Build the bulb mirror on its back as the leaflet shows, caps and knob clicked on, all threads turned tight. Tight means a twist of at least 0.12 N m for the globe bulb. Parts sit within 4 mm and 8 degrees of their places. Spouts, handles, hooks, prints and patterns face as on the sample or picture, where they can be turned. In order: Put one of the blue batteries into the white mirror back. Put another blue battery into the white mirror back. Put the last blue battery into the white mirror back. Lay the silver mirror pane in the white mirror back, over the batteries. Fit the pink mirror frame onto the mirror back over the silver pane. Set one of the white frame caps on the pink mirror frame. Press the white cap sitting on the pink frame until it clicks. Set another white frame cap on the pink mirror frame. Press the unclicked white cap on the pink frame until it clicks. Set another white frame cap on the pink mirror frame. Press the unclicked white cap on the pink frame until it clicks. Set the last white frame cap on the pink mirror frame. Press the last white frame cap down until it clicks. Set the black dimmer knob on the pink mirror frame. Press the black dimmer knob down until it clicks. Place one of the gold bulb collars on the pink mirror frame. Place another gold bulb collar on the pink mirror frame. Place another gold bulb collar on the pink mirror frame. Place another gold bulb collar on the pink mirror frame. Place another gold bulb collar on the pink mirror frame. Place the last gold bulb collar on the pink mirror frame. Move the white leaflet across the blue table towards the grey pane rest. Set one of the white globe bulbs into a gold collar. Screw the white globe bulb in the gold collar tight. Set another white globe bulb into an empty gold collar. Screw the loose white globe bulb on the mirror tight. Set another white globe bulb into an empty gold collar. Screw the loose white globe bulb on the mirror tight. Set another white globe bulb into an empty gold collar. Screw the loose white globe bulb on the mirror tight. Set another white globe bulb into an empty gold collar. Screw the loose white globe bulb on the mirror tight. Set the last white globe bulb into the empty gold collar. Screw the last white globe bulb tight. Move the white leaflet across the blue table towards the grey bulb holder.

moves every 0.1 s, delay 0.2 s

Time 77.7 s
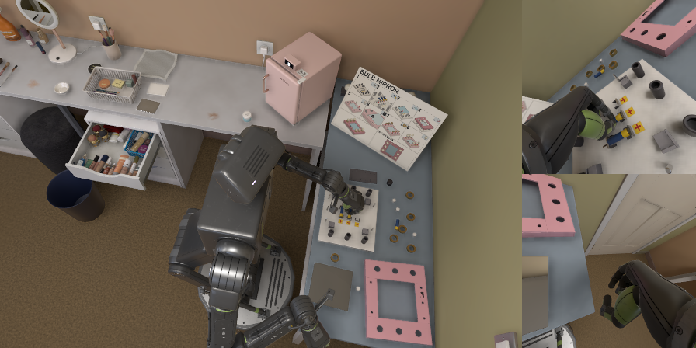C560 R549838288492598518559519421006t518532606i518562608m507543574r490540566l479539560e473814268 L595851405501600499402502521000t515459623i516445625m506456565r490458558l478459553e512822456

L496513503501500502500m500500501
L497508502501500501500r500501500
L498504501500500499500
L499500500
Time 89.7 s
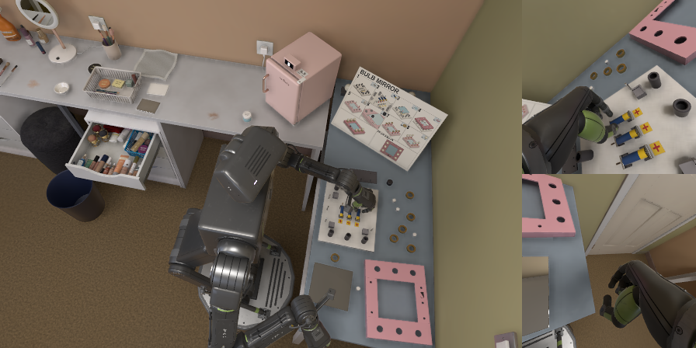C560 R549838288492598517559519421006t518532606i518562608m507543574r490540566l479539560e473814268 L604847406496600501402496517006t515468624i515438625m506457574r490460566l478460559e524820453

L497501496499502496500t500497499i500504499
L498501496499502497500t502485495i503515494m500500498r500500498l501500498
L499502497499501498500t501496499i501505499m500500499r500500499l501500500
L499504499t501487495i502512495m500500498r500500498l501500499
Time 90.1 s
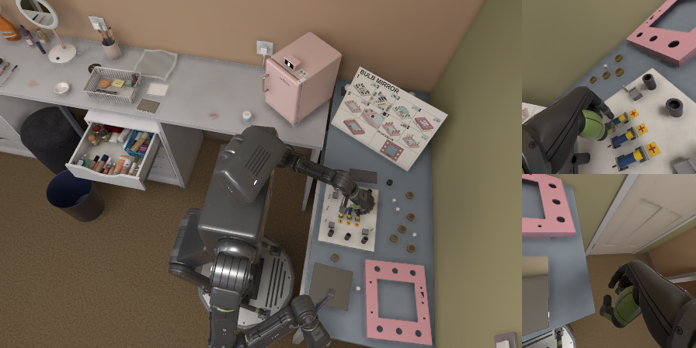C560 R549838288492598517559519421006t518532606i518562608m507543574r490540566l479539560e473814268 L604848404502600500402502521000t515462624i516445625m506456574r490460566l478460559e521821454

L499505501500500500500t500494498i500505498m500500497r500500497l501500497
L498505501500500501500t499503501i499497501m500500501r500500501l500500501
Lt500498500i500502500m500500501r500500501l500500501
L499504501t500497499m500500499r500499500l499500500
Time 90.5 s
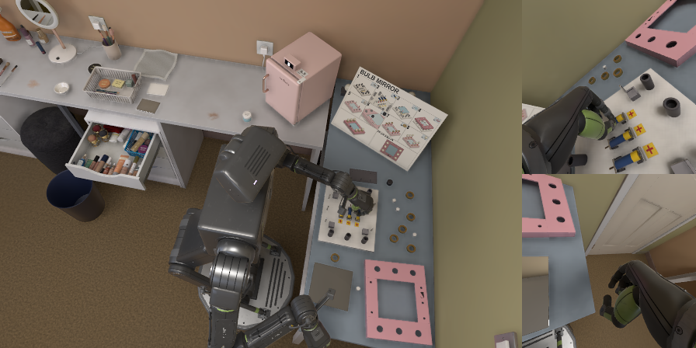C560 R549838288492598517559519421006t518532606i518562608m507543574r490540566l479539560e473814268 L603849403504600499402504521000t515459623i517448624m506456571r490460564l479460557e519821454

Lt501495498i501505498r500500498l500500498
Lt501493498i501506498m500500497r500500497l500500498
Lt501492498i501507497m500500497r500500497l501499498
L499505502501500501500i502509497m500500497r500500497l501499498
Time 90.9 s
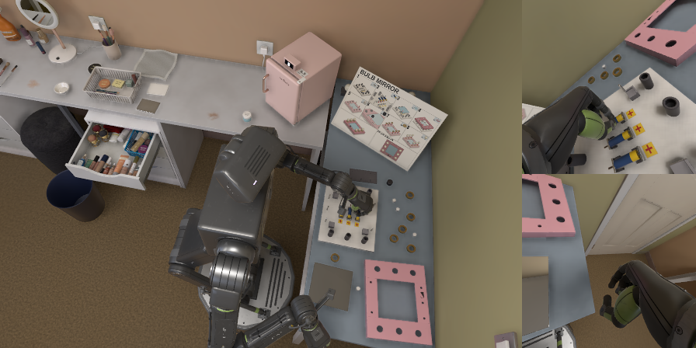C560 R549838288492598517559519421006t518532606i518562608m507543574r490540566l479539560e473814268 L603850403503600499402503521000t515459623i517448624m506456571r490460563l478460557e519821454

L498507502501500502500t501491496i502510496m500500497r500500497l500499498
L498509502t501492497i501508497m500500497r500500497l500500498
L497510502500500502500t500495498i500506498m500500497l500500498
Lm500500497r499499498l500499498
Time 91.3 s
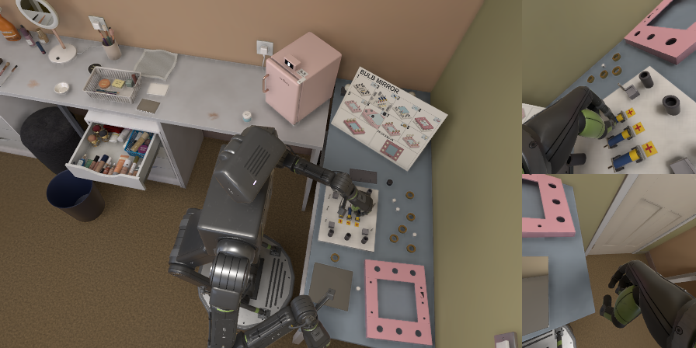C560 R549838288492598517559519421006t518532606i518562608m507543574r490540566l479539560e473814268 L603851403503600500402503521000t516458623i517448624m506456567r491460560l479459554e519821454

L497508501501500502500t501496499i501505498m500499498l500499498
Lm500499498r500499499
Lt501497499i501504498m500499499r500499499
Lt501496499i501505498
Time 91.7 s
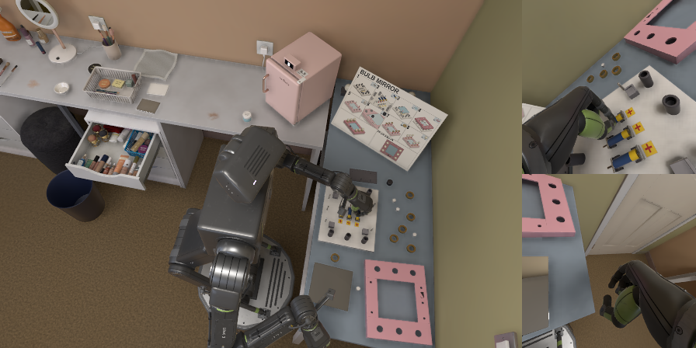C560 R549838288492598518559519421006t518532606i518562608m507543574r490540566l479539560e473814268 L603851403502600500402502521000t515459623i517447624m506455564r490459557l478458552e519821454

L497511502501500503500t501494498i501507498r500499499
L496513502t501491497i501511496r500499499
L495516503501500504500t501490497i502511496
L495518503t501491497
L495519503t501492497i501509496
Lt501494498i501508497
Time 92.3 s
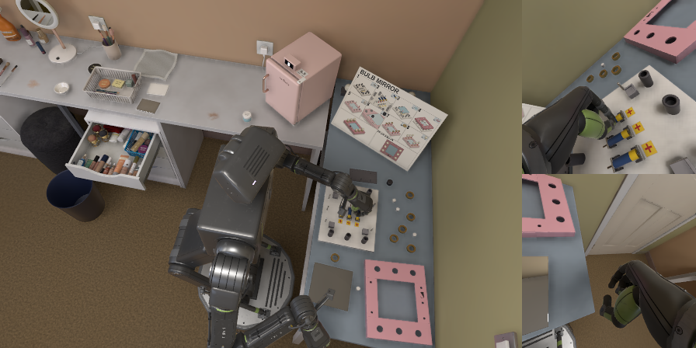C560 R549838288492598518559519421006t518532606i518562608m507543574r490540566l479539560e473814268 L603851403502600500402502521000t515458623i517447624m506455563r490457556l478458551e519821454

Lt501495498
Lt501498500i501505499m500501501r500500501
L495517503i501504499l500500501
L496512502501500502500t500499500i500501500m500500501
L498505501500500500500t500501500i500499500m500499499r500500499l500500499
L499498500500500499500t500503500i500497500l500500499
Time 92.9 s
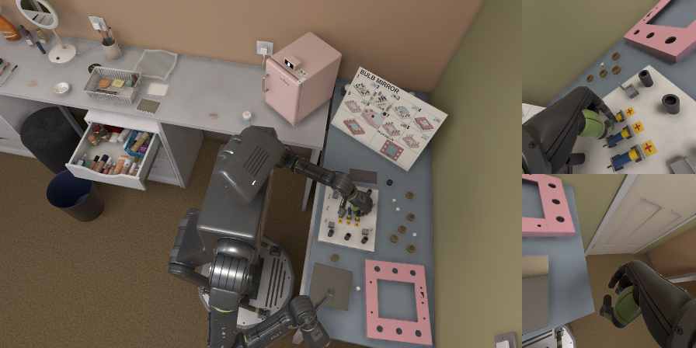C560 R549838288492598518559519421006t518532606i518562608m507543574r490540566l479539560e473814268 L603851404502600500402502521000t515458623i517446625m506456564r490458557l478458551e519821454

L500491500499500499500t500505500i499495500
L500482500t500517501i498482500m500500503r500502503l501502503
L500478501t500516501i499485500m500502506r500502507l501502505
L500482501t500513501i499490501m500502508r500500505l500501504
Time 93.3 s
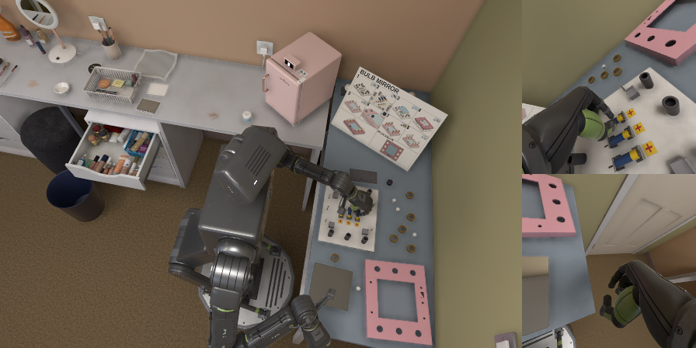C560 R549838288492598517559519421006t518532606i518562608m507543574r490540566l479539560e473814268 L603849403503600499402503521000t515462623i516442625m506455563r490458556l478459551e519822454

L500490501m500500506r500500503l500500502
Lm500500505r500500502l500500502
Lm500500502
L499499500t500501500m500500502r500500502
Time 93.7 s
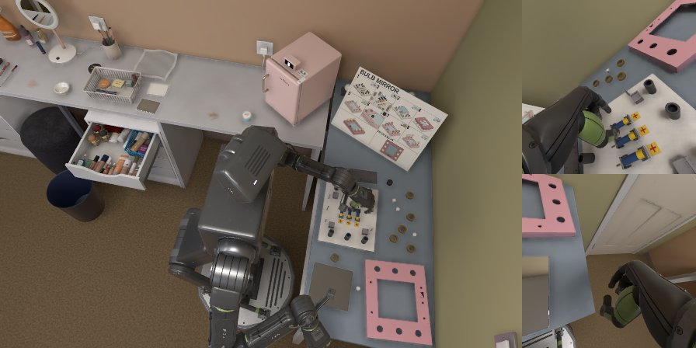C560 R549838288492598517559519421006t518532606i518562608m507543574r490540566l479539560e473814268 L603843404503600499402504521020t515477624i515428626m506456571r490459562l478460556e521821454

Lr500500502l500500502
hold
Rt500497504i499504506 Lr500500502
Rt500485514i497517515 Ll501501501
Rt499472518i497533516
Rt499467512i498536508
